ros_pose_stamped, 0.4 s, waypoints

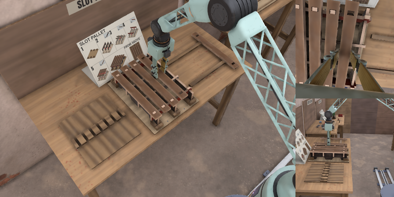R 927 -73 939, 0 0 -100, -1 -100 0, 44. Base. Camera 185 649 2171, 43 -37 -83, -64 -76 1
pose: {position: {x: 0.9269, y: -0.0729, z: 0.9393}, orientation: {x: -1.000, y: 0.006, z: -0.002, w: 0.000}}
gripper: {position: 0.0440}
base: {forward: 0.0000, left: 0.0000, turn_left: 0.000}

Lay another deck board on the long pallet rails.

pose: {position: {x: 0.9268, y: -0.0729, z: 0.9314}, orientation: {x: -1.000, y: 0.006, z: -0.002, w: 0.000}}
gripper: {position: 0.0345}
base: {forward: 0.0000, left: 0.0001, turn_left: 0.000}
